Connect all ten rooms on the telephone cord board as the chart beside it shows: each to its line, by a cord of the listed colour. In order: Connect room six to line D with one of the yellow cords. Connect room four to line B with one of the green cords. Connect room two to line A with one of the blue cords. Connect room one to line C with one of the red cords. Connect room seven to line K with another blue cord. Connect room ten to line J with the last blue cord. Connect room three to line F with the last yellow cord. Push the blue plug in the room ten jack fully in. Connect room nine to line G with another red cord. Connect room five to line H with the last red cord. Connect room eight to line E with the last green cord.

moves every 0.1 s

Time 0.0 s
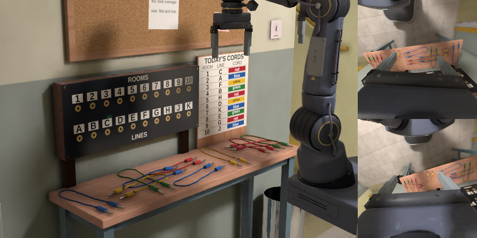C514 R614539678500600500414500449110e686508664 L541546641500600500414500449110e598506591

R501499499 L501499499
B501503501
R501500499 B504511505
B507523510
B510534515
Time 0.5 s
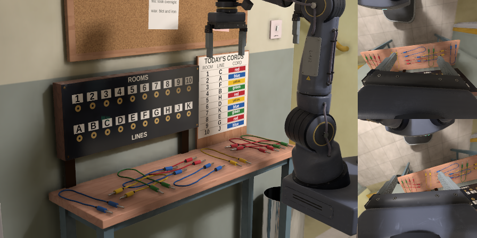C514 R607539676500600500415500447110e680508663 L534546638500600500415500447110e594506590

B513542518
B515550522
B517557525
B518560526
B519561527
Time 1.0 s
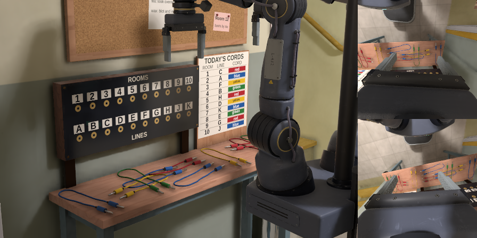C514 R570539663500600500420500440110e647508658 L501546619500600500420500440110e567506577

L500500499 B518560526
B517558525
B516554524
B514547521
B512538516
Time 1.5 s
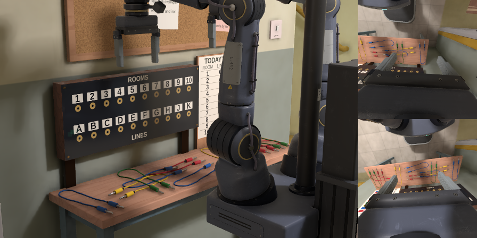C514 R535539648500600500426500433110e611508649 L470546597500600500426501433110e539506561

B509528512
B506517508
B502507504
hold
hold
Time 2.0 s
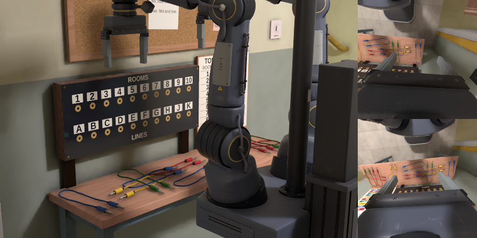C514 R529539644500600500427500431110e602508646 L465546592500600500427500431110e532506556

hold
hold
hold
hold
hold
R501501499 L501500499
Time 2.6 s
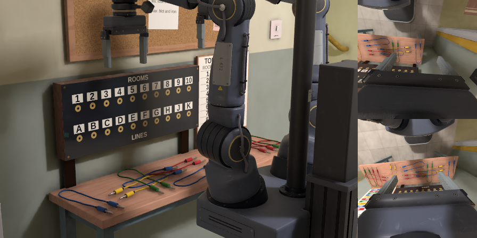C514 R528539644500600500427500431110e601508646 L464546592500600500427500431110e532506556

R501504499e500504500 L501504499e500504500
R501508500e500510500 L501509500e500510500
R501513500e500515500 L501513500e500515500
R501518500e500519500 L501517499e500519500
R501521499e501520500 L501521499e500520500
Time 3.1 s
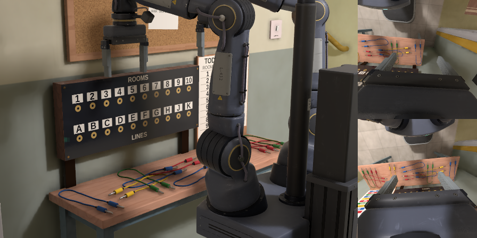C514 R528547644500600500427500431110e601514646 L464554592500600500427500431110e532512556

R501526499e502521500 L501526500e501521500
R501524499e502520500 L501523500e501520500
R502520500e501520500 L501520499e501520500
R502519500e500520500 L501519499e500520500
R501519499e500520500 L501519499e500520500
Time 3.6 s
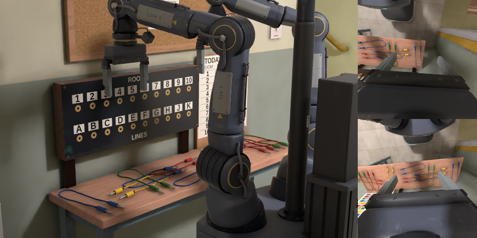C514 R528559644500600500427500431110e602525646 L464566592500600500427500431110e532524556

R501519499e499520500 L501519499e500520500
R501519499e500520500 L501519500e500520500
R501518500e500520500 L501519500e500520500
R501520500e500521500 L501520499e500521499
R501519500e499521500 L501519499e500521499
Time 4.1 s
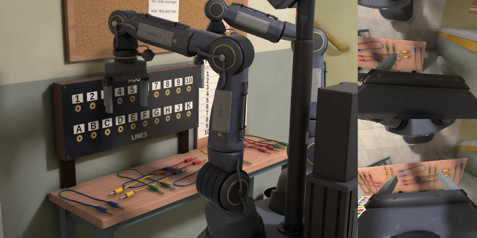C514 R528570644500600500427500431110e602537646 L464578592500600500427500431110e532535556

R501520499e500521500 L501519499e500520500
R501521499e500521500 L501521500e500521500
R501520499e500520500 L501521500e500520500
R501519500e500520500 L501519499e500520500
R501518500e500520500 L501517499e500520500
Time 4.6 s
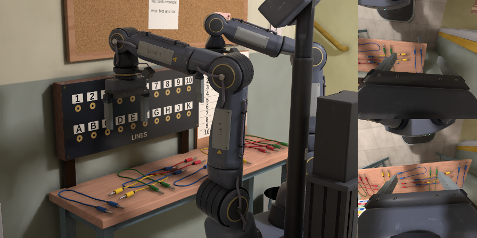C514 R528582644500600500427500431110e602548646 L464589592500600500427500431110e532546556

R501519499e500520500 L501519500e500520500
R501520499e500520500 L501520500e500520500
R501519500e500520500 L501518499e500520500
R501520500e500521500 L501520499e500521500
R501520499e500521500 L501520500e500521500
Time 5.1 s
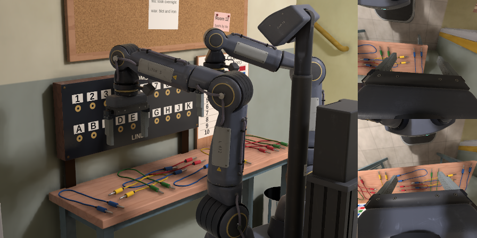C514 R528593644500600500427500431110e602559646 L464600592500600500427500431110e532557556

R501518499e499520500 L501518500e500520500
R501515499e498520500 L501515499e499520500
R501510500e498516500 L501510499e499516500
R501506500e499509500 L501506500e499509500
hold
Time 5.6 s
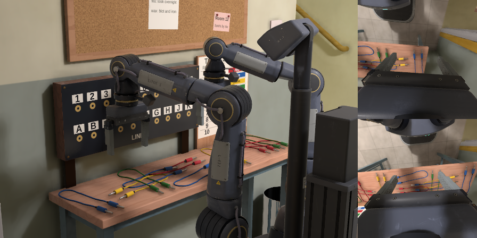C514 R528599644500600500427500431110e601568646 L464606592500600500427500431110e532566556

hold
R499504504500496501460 L505506508501500501460
R497507509500491502460 L509514519502500502460
R495511514500487502460 L513521530503500504460
R494514518500484503460 L515526538505500505500e518502510
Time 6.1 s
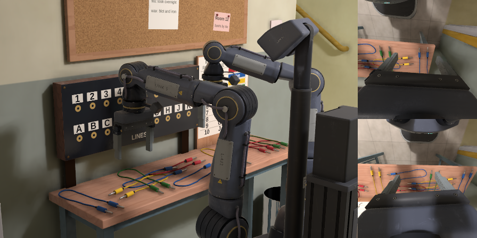C514 R526603649498600499439498421086e602568647 L469613602496600504427500431096e535566558

R493514520500482504460 L517529541505500505460e518502512
R493514520500481504460 L517530542505500505460e516502512
R492515519501481504460 L517529542506500505460e514502513
R493515519501481504463 L517529542506500505465e514503516
R493515519500482504500 L517529542506499505500
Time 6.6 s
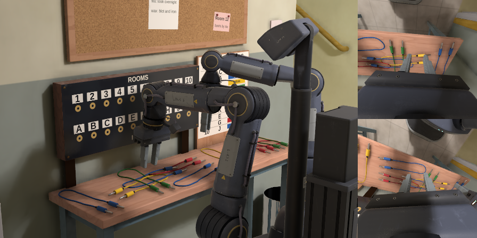C514 R522611660491600498471495404026e603569650 L478630626487598513427500431026e544568566

R493515519500482503500 L517528541505500505500
R493514518501482503500 L513522532504500504500
R492515519501481504500 L510517523504500503500
R492515519500481504500 L505508512
R493514518500482503500 L502501503
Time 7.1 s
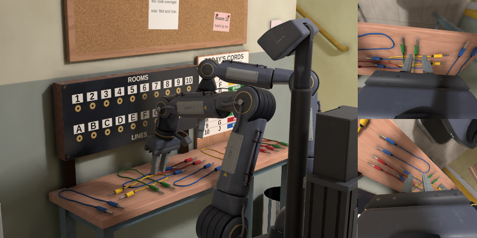C514 R518619671486599494506494400025e601570653 L483639639482597518428500431025e549570573

R493514518501481504500
R493514518501481504500
R493514518500482503500
R492514519500482503500
R492514518500481504500
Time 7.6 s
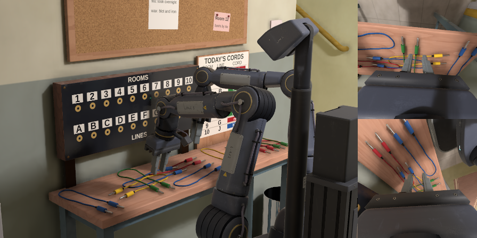C514 R513628682483598488541496409025e597572658 L483639639482597519428500431025e549570573

R493515518500481504500
R494514518501482504500
R494513517501483504500
R494511514500485503500
R496508510500489502500
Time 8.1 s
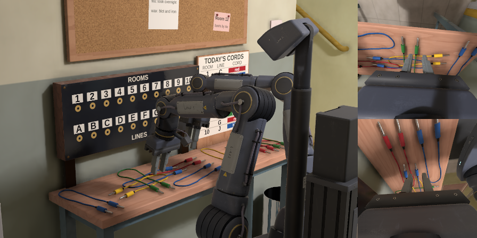C514 R510635691481597482567499426025e591575665 L483639639482597519428500431025e549570573

R498504505
hold
hold
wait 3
R501499498
L500499499
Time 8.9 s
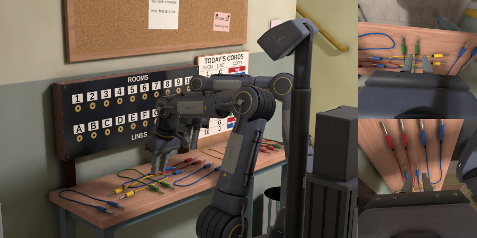C514 R510636692481597482569500428025e590576666 L483639639482597519428500431025e549570573

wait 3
L501499499
L501498498
L501495498501500500500
L501492497502500501500
L501489496503500502500
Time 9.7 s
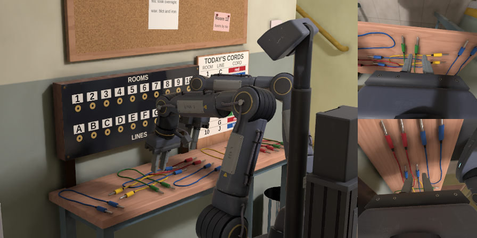C514 R510636692481597482569500428025e590576666 L483637638481596520428500431025e549569571

L502487496503499502500e501499486
L502484495504499501500e499498483
L502482493505500501500e499498480
L502482492505500501500e498499478
L501482492505499501500e496499476
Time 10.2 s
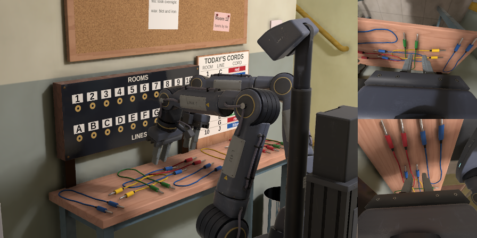C514 R510636692481597482569500428025e590576666 L484628635479594528428504431025e549569561

L501481491506499501500e494499474
L501482490506499500500e493500473
L500483489506499500500e490501473
L499485489505499499500e487501473
L498488490505500498500e483501474
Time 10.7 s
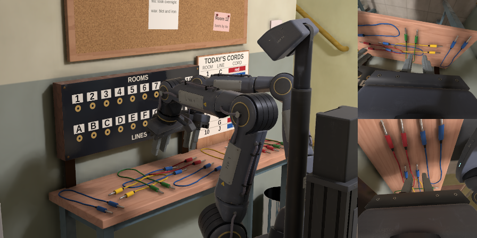C514 R510636692481597482569500428025e590576666 L484619630478590538429512430025e545569546

L497491491505500498500e480502475
L496494492504500497500e479502478
R501499499 L496497493503500496500e476503481
L496501495502500496500e474503484
L496504497501500496500e472503487
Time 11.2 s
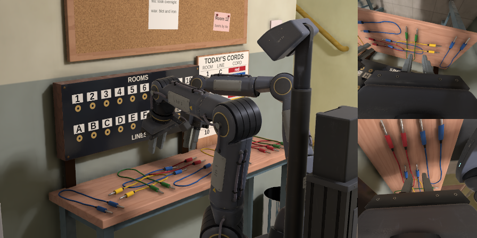C514 R510636691481597482569500428025e590576666 L482617626484588544430522432025e532570534

L496507500499500496500e472502492
L497509502498500497500e472502496
L498511504498500497500e473502499
L499513505497501497500e475502503
L500514507496501498500e477501507
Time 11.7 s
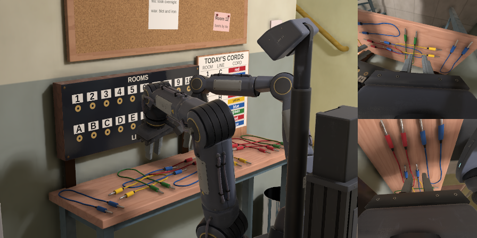C514 R510636691481597482569500428025e590576666 L480622628491591541432524431025e518571533

L501515508495501499500e479501510
L502515508494501500500e482500512
L502514508494501501500
L503514509495501502500
L503513508495501502500
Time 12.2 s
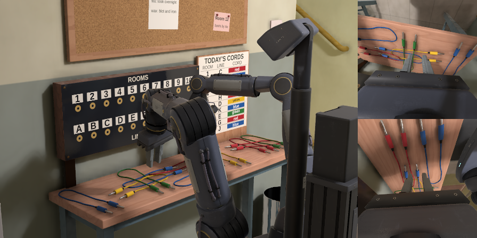C514 R510635691481597482569500427025e590576666 L481631633491595531430516430025e508571539

L504512507495501502500
L503510507495501503500e496498515
L504509506495501504500e499497516
L504508507496501504500e500497515
L503507505497501503500e500498512
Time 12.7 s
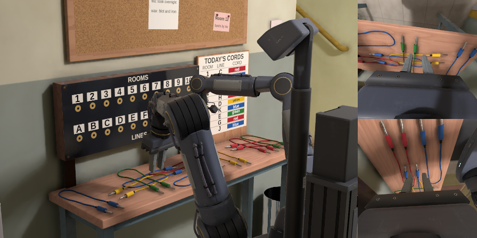C514 R510635691481597482569500427025e590576666 L482637637486596523428506430025e506570547

L503505503497501503500
L502503503497500503500
L502502503498500502500
L502501501
hold
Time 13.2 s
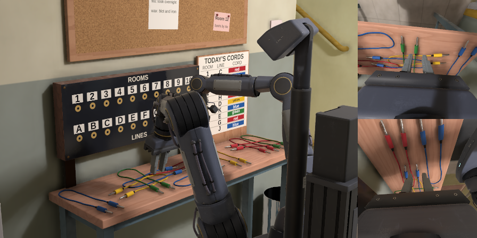C514 R510636691481597482569500428025e590576666 L483639639482597519428500431025e505570551

L501500500
hold
hold
hold
L503514498500499501500
L506528496
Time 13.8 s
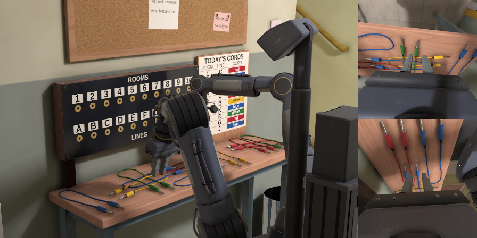C514 R510635691481597482569500428025e590576666 L484643638482597518428500430025e505570551

L507531496
L505526497500499500500
L503521498
L501516498
L500509499
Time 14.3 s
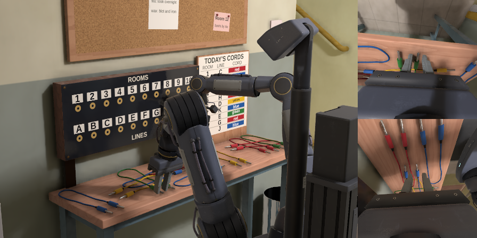C514 R510635691481597482569500428025e590576666 L485656637481597518429500430025e505570554

hold
hold
L501499499500500500475
hold
hold
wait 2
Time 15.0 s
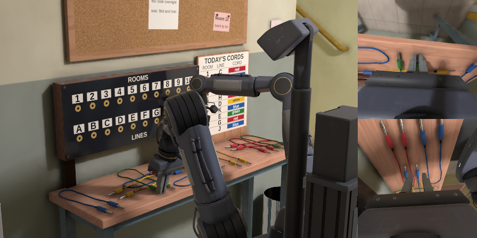C514 R510635691481597482569500428025e590576666 L486656637482597518429500430006e505570554

hold
L500498500
L500491500500501500500
L498484499500503500500
L493485497499509499500
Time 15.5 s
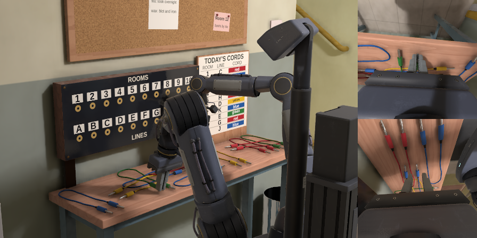C514 R510635691481597482569500428025e590576666 L485653637482597518428500431005e505570553

L488490497498514498500
L485493497497517498500
L484495497497517499500
L483496498498517499500
L482497499499518499500
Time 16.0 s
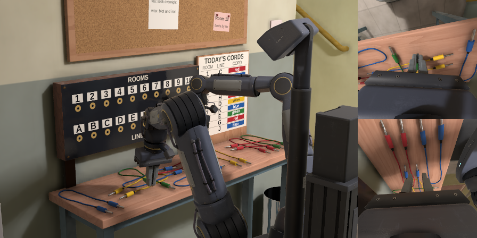C514 R510635691481597482569500427025e590576666 L477649636491598518410500456005e503570553

L480498501499519500500
L479498504499519500500
L480499505500518500500e494502514
L479500505500518501500
L478500507500518501500
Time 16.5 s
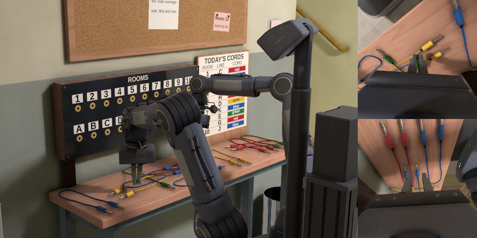C514 R510636691481597482569500427025e590576666 L465648638498598519401499490005e500572559

L478500507500518500500
L477501508501518500500
L477502509501518500500
L478504510500518500500
L478505510500518501500
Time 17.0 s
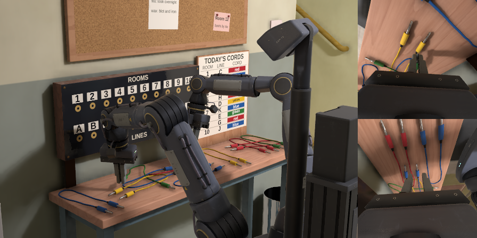C514 R510635691481597482569500427025e590576666 L452650644505598519403500524005e491576568

L482505508500514501500
L487504506500510500500
L494502503500505500500
hold
hold
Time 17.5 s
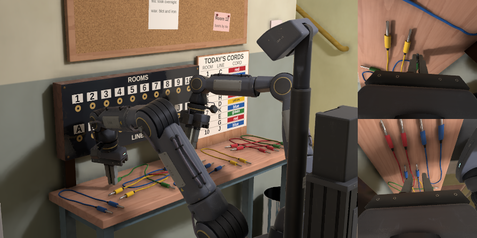C514 R510635691481597482569500428025e590576666 L446652647507598518408500539005e486579573

hold
hold
L499503499502502499500
L497507499504504498500
L497509498505504498500
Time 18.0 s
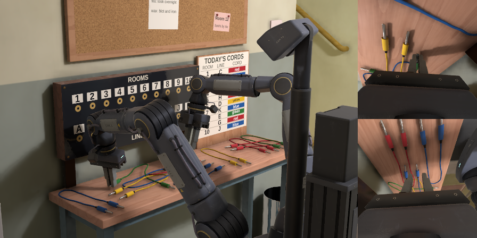C514 R510635691481597482569500428025e590576666 L445654646510597521409500542005e485580572

L498507498504503498520
L499503499
hold
hold
hold
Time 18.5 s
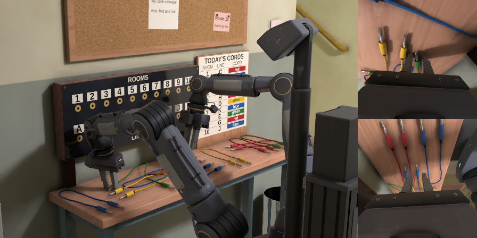C514 R510635691481597482569500427025e590576666 L445656646511597523410500544025e484580571

hold
L501498500
L501490500
L503481499500499500500
L509480500501494500500
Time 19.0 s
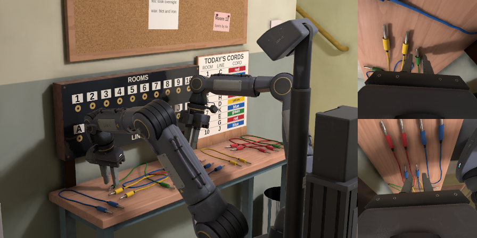C514 R510635691481597482569500428025e590576666 L445651646511597524410500543025e485580571

L516484500500489500500
L522489500500485500500
L524493501500483500500
L524494501500482500500
L523495500500483500500
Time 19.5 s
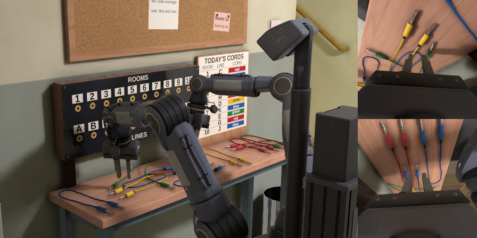C514 R510635691481597482569500428025e590576666 L457646646504597526401500514025e493574565

L525495500500483500500
L524495500500483500500
L525494501500482500500
L524495500500483500500
L523495500500483500500
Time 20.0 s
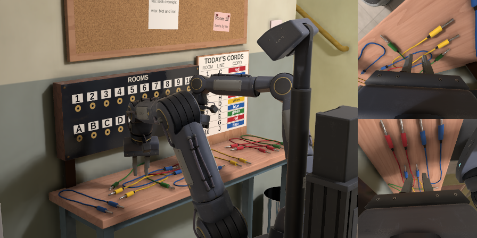C514 R510635691481597482569500428025e590576666 L470644647495597526402500481025e500571560

L524495500500483500500
L525494500500482500500
L525495500500482500500
L524495500500483500500
L524495499500483500500
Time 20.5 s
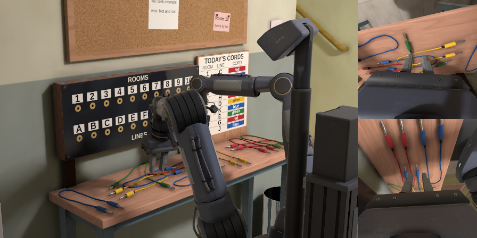C514 R510635691481597482569500428025e590576666 L483641647486596522413499450025e504570558

L524494499500482500500
L524495500500483500500
L519497500500487500500
L514497499500490500500
L507498499
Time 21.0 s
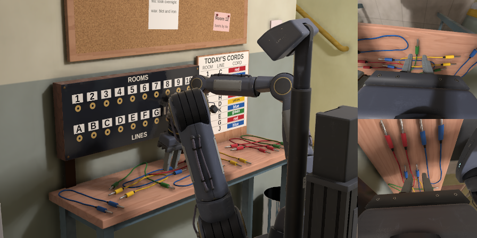C514 R510635691481597482569500428025e590576666 L493639647481596518429499430025e507569559

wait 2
L501499499
hold
L501499499500499500500
L501508499
L502522497500497500500
L503529496500496499500
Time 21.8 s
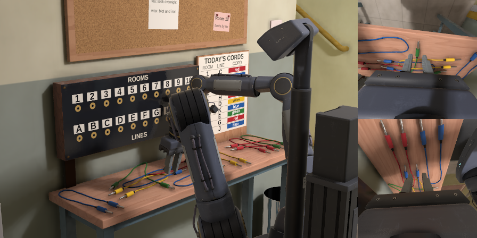C514 R510635691481597482569500428025e590576666 L494643646481597518430499428025e507569560

L503529496500497499500
L502524498501498500500
L501519499
L501512499
hold
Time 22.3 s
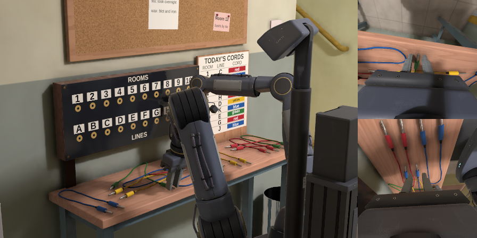C514 R510635691481597482569500428025e590576666 L495656645481597518433500426025e507569563

L500500499
L500499499500500500475
hold
hold
hold
